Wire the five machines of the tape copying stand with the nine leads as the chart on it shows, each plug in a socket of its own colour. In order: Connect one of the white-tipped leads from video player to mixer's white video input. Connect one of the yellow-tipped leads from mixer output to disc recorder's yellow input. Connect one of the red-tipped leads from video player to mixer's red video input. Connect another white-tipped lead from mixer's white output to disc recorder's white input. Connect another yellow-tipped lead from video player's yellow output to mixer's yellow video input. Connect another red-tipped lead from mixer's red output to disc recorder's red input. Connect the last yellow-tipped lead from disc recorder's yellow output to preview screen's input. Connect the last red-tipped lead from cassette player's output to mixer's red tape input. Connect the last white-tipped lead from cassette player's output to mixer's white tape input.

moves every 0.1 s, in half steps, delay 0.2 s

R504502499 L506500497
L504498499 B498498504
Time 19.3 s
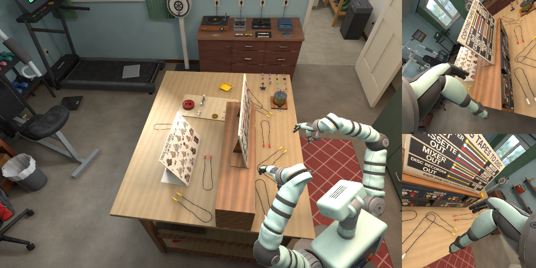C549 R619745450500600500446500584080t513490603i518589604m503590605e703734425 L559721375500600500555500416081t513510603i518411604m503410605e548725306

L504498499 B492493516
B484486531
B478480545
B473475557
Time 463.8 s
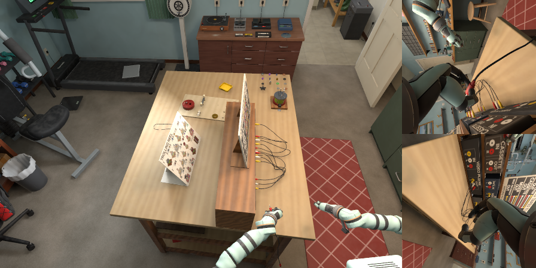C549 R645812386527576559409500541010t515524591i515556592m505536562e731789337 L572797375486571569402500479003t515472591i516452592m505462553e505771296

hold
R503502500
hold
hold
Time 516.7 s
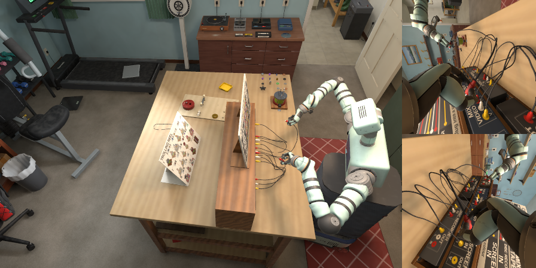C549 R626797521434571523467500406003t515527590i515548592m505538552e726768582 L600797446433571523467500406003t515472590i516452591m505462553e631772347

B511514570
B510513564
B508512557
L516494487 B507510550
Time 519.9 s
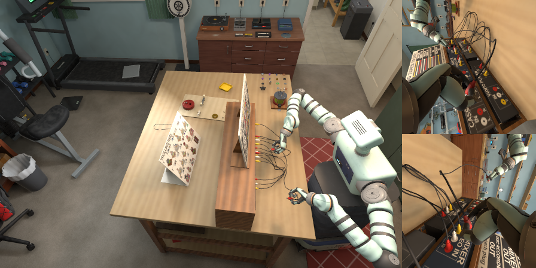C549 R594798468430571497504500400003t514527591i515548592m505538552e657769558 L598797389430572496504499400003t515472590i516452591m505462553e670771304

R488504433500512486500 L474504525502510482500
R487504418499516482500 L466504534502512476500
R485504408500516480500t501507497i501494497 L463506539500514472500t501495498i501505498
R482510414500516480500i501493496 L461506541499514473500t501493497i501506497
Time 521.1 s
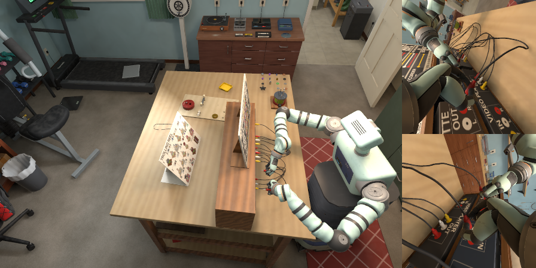C549 R578809439452587509483501402002t515528591i516548592m505538552e625777526 L575809408465594506483500402002t515472590i516452592m505462553e637780329

R486504500t501508497i501493496 L479506501
R494502500t501504498i501495498 L486502500
R500502497 L493502499t501492496i501508495
L499500499t501495498i500505497
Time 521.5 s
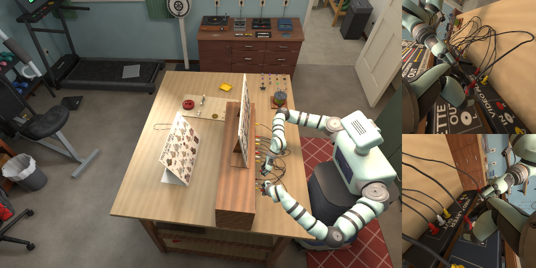C549 R573811440452587509483500402002t515528591i515548592m505538552e625779526 L569811409465593506483500401002t515471590i516452592m505462553e634783334

Rt500505498 Lt501496499
Li500504498
hold
hold
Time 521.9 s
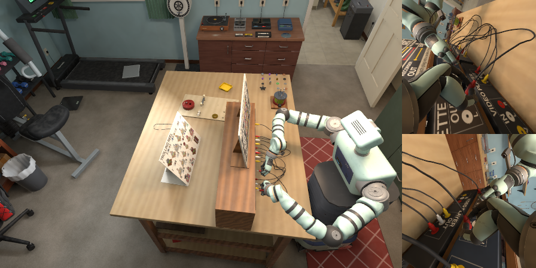C549 R572811440452587509483500402003t515527591i515548592m505538552e625779525 L568811409464593506483500401003t515472591i515452592m505462553e634783335

hold
L504500496
R506498494 L504500493
R507498490 L503500492
hold
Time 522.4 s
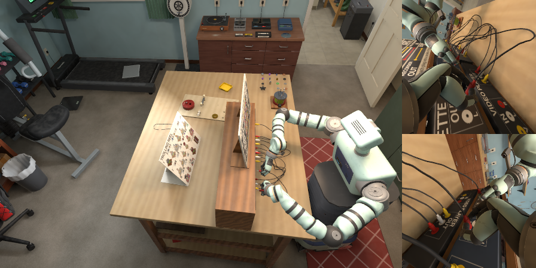C549 R572811440452587509483500402003t515527591i515548592m505538552e625779525 L568811409464593506483500401003t515472591i515452592m505462553e634783335

L504502496
hold
hold
R501500499500498500500 L503500500
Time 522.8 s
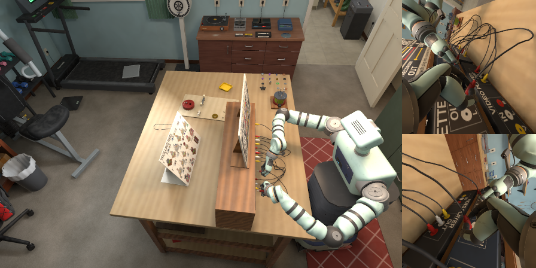C549 R573810439451587509483500402003t515527591i515548592m505538552e625779525 L567811408464593506483500401003t515472591i515452592m505462553e634783334

R499500501499498499500 L499498501
R499502504500496497500 L497498503501502499500
R499502504500496497500 L500500503
L501500501
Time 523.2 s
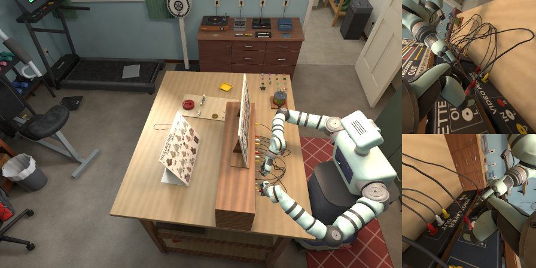C549 R572810439452588508484500401003t515527591i515548592m505538552e625779525 L567811409465593506483500401003t515472591i515452592m505462553e634783335

hold
hold
R501500496501502499500 L500500497499502501500
R497500497 L496500499
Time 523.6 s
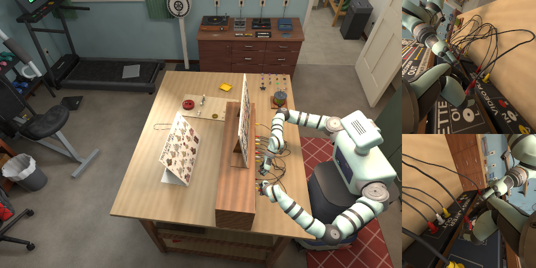C549 R571811440453588507485500401003t515527591i515548592m505538552e625780526 L566811410465594507482500402003t515472591i515452592m505462553e633783336

R496500499 L496500499501502501500
R499500499 L497500500
R499500499 L497500500
R499500499 L496500499
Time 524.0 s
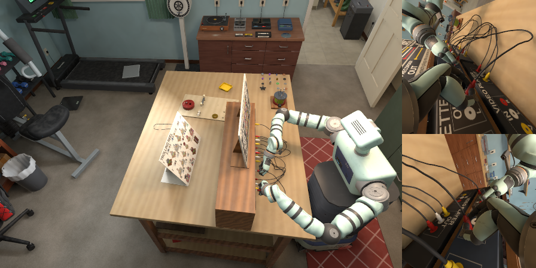C549 R570811440454588507484500401003t515527591i515548592m505538552e625779525 L565811410465593507480500402003t515472591i515452592m505462553e632783337

hold
Lt500495497i501505497
Lt499494497i501506497
Lt500493496
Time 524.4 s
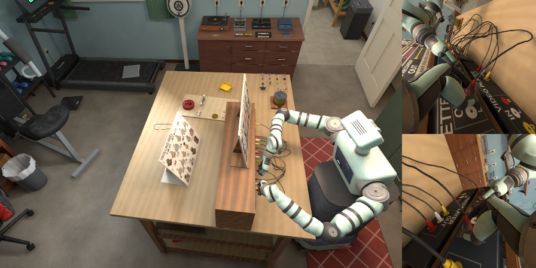C549 R569811440454588507485500401003t515527591i515548592m505538552e625779525 L564811410465593507480500402003t516472591i515452592m505462553e631783339

Lt500492496i502508496
R503500497 Lt500491496i502509495
Rt501506497i501494496m500500501 Lt500488494i502511493
R500500500t501509496i502491494 L499500499t501481489i503517488m500500501
